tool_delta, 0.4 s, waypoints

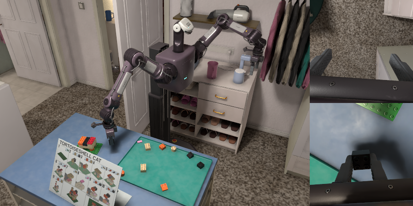R -301 1114 1202, 0 100 0, -27 0 96, 30. L 691 898 1687, 0 100 0, 57 0 82, 110. Base. Camera 2036, -2 57 82, 100 3 0

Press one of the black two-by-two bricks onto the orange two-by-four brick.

R641567464500500544470 L500500500 B500500500
